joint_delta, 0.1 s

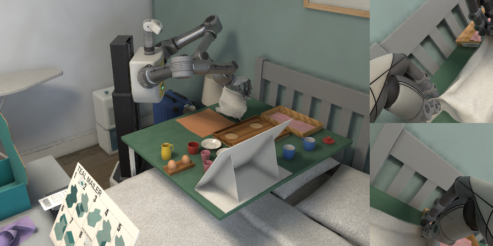R joints 110 77 -106 113 -115 23 -127, 631 -164 149, 32 20 -93, 79 48 38, 0, tips 17 42 135, 25 54 136, 6 54 136, -11 51 131. L joints 115 35 -93 134 71 -96 139, 511 -28 141, 16 5 -99, -95 -27 -17, 0, tips 18 -46 132, 24 -60 135, 7 -60 134, -11 -57 131. Torso joints 551. Base. Camera 449 -2114 978, -8 88 -47, 100 8 -1

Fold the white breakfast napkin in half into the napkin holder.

R476475519484467506529501t502518493i498490496m500495498r500500500 L485508483500471503501500t500492497i499506498m500502499r500500500 B500500500
